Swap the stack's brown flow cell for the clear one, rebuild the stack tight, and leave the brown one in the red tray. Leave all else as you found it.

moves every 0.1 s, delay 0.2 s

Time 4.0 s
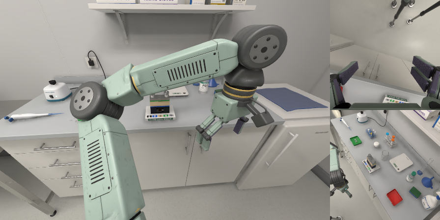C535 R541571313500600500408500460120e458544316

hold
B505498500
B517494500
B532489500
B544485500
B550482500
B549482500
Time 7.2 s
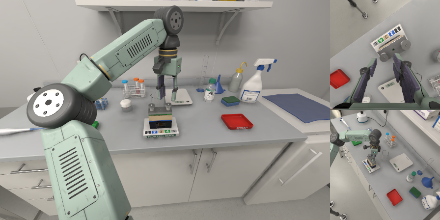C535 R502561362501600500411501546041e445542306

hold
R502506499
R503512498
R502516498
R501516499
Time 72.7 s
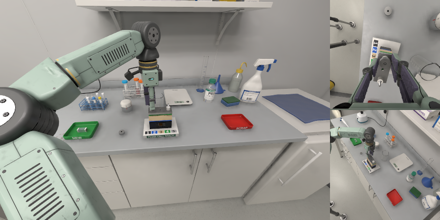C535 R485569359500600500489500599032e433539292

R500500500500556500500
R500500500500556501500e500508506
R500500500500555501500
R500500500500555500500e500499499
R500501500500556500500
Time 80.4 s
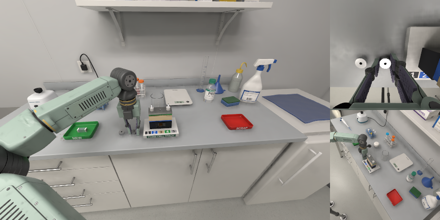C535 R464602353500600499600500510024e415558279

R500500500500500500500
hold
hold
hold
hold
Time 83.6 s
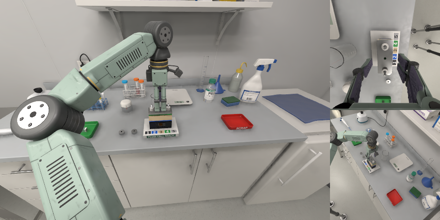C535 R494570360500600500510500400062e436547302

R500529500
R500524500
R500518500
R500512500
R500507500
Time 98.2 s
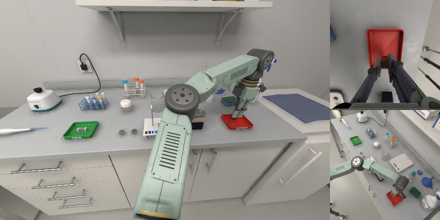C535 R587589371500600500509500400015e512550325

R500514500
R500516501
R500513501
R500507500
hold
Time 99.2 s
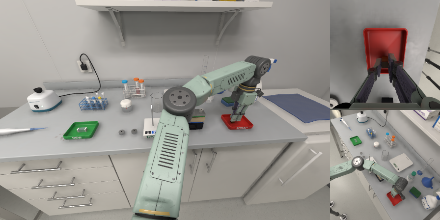C535 R587595372500600501509501400018e510552326

hold
hold
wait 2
R500490500500500500504
R500481500
R496475499
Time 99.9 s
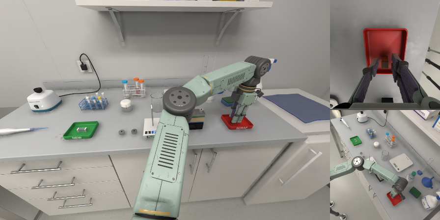C535 R587594372500600500509501400033e511552326

R488475499
R473476498
R460476497
R451476496
R448477495
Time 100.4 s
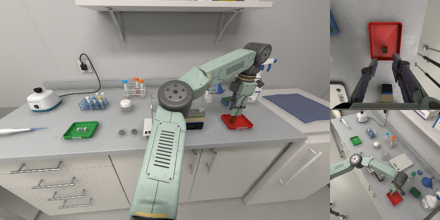C535 R576581371500600501509501400036e503545324

R445479495
R445480496
R445482496
R444482495
R443484495
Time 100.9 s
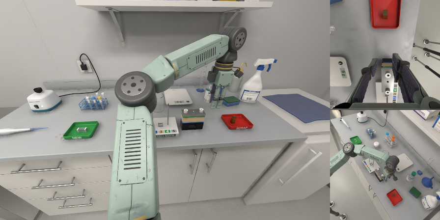C535 R552571368500600501509501400036e482540321

R445486495
R443487496
R442488495
R443491495
R442494495
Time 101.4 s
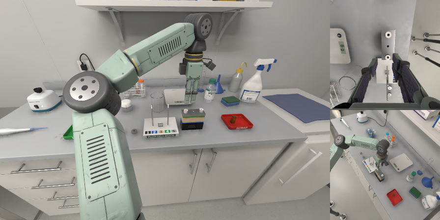C535 R522563365500600501509501400036e460537312

R443497496499501500500
R443498495
R442501495
R442503495
R443507496499500503500
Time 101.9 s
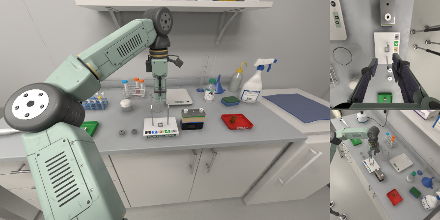C535 R489561362501600501508500400037e438540298

R444510496499500505500
R445514495499500507500
R444517495499500508500e482504478
R445518495500500508500
R445519495500500508500
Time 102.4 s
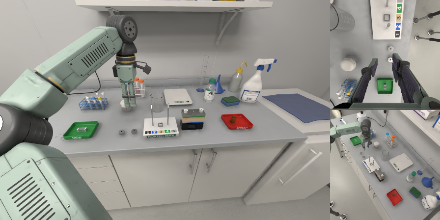C535 R462566359494600499508500400037e428544289

R446519495499500508500e487501477
R445519496499500508500e491495476
R445519496500499508500e491498478
R447519496500500508500
R450520496500500508500
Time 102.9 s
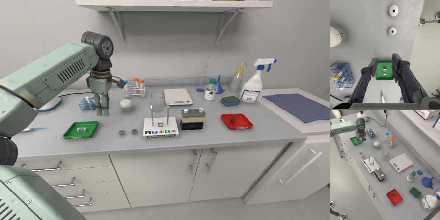C535 R432576356480598498508500400036e420544277

R456521496500500507500
R469520497500500506500
R485516499500500504500
R495509500
R499503500500500501500
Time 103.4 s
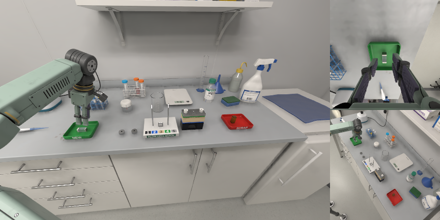C535 R411586354469595497509500400036e415548269

hold
hold
R498507501500499500500
R495515501500498500500
R493520501
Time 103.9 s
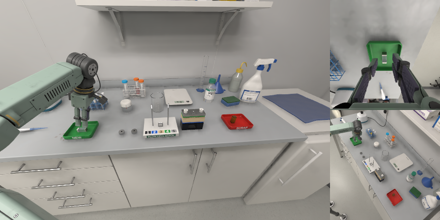C535 R410589354467594497509500400036e415549269

R493520500
R494517499
R496513499
R498507500
hold
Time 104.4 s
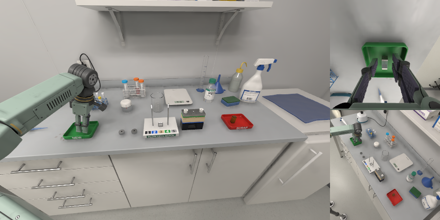C535 R407597354467595497510500401037e413553268

hold
R500499500500500500474
hold
R500500500
hold
hold
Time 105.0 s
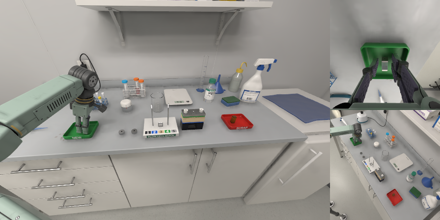C535 R407598354467595497510500401029e413554268

hold
hold
hold
R500491500
R500481500500500499500
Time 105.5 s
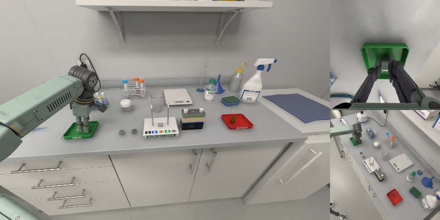C535 R406599354467595497510500401015e413554268

R501471500501500495500
R502469500501499489500
R508471500501500485500
R517475501501500483500
R532477502502500480500
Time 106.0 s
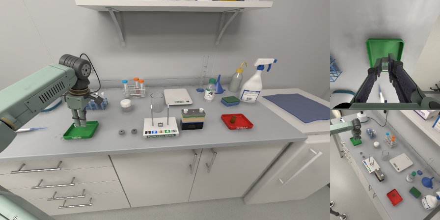C535 R407587354478598498511500401015e414550269

R544477503502500477500
R551479503502500476500e502500506
R555479503502500474500e502499505
R556479503502500474500
R557479504502500473500
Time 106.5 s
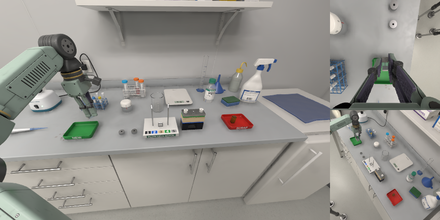C535 R427575356516599502511500401015e415550272

R556479504502500473500
R556479503502500473500
R556479503503500474500
R557480503503500473500
R557482503502501473500e496528508
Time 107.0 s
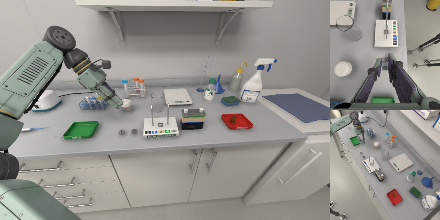C535 R453564358555583505510500401015e414557275

R556485504502500473500e496532507
R552491504502500474500e496538506
R543498502502500477500
R526506501502500483500
R513510501501500488500
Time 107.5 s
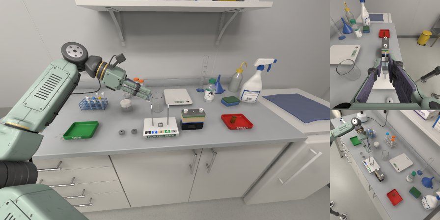C535 R482556360586550508510500400015e412572279

R505509501
R502504500500500498500
hold
hold
R500510501
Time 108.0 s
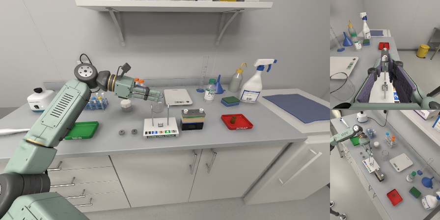C535 R490559360594533509509500400015e411585279

R500521501
R500532500
R500537500
R500540500
R500539500
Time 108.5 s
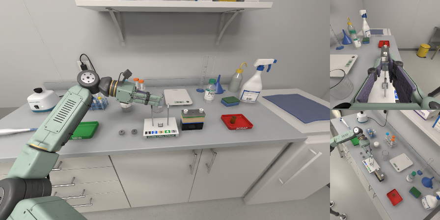C535 R490566360594533509509500400015e411590278

R500534500e499517491
R500528500
R500521500
R500515500
R499508500
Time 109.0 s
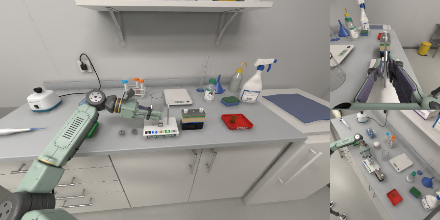C535 R490586360594532509509500400015e411602274

hold
hold
hold
R500501500
R500503500
R500505500
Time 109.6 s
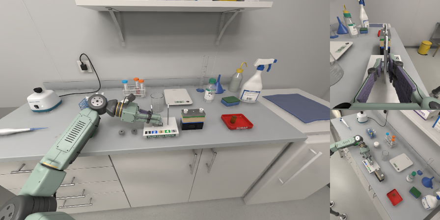C535 R490589360594533509509500400015e411603273

R500505500
R500505500
R500506500
R500500500500500500500
R500497500500500500500
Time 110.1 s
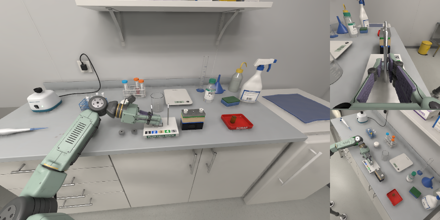C535 R490590360594532509509500400015e411605273

R500497500
hold
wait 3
R500501500
R500503500
R500504500
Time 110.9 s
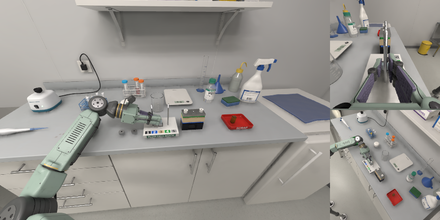C535 R490590360594532509509500400015e411604273

R500504500
R500503500
hold
hold
R500500500500500500500
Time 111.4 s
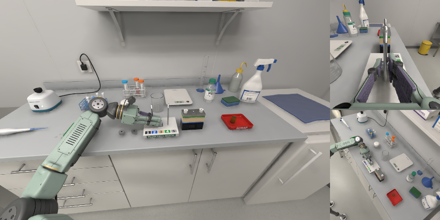C535 R490591360594532509510500400015e412605273

hold
hold
hold
R500500500500500500514
hold
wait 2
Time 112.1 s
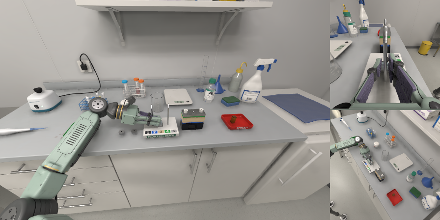C535 R490591360594532509510500400023e412605273

hold
hold
R500493500500500501533
R500483500
R501471500
R500463501
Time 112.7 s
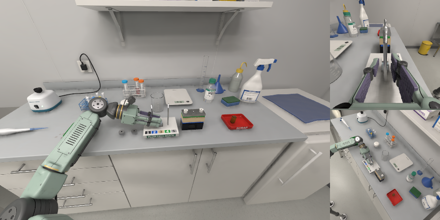C535 R490589360594533509510500400032e411603273

R500458501
R501458500499500501500
R502463500499500505500
R506468500499500511500
R516477501499500519500e507440512
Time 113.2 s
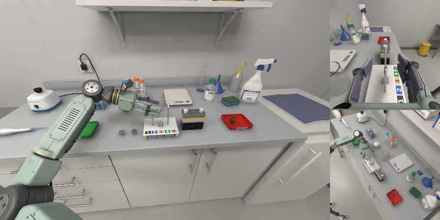C535 R490570360594534509510500400063e411589278

R528485502498500525500
R540493504498500528500
R548498505498499529500
R551501505498499529500e543442532
R550503504497500529500e551460541
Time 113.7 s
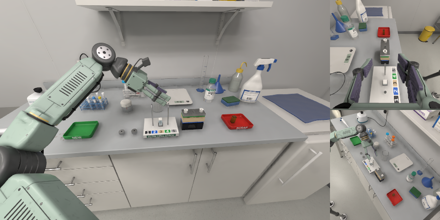C535 R503560361573568507509500400063e421555288

R547507504497500530500e559474547
R543512504498499530500e564484546
R534517503498499529500e561489538
R523522502498500527500e552488525
R512522501499500521500
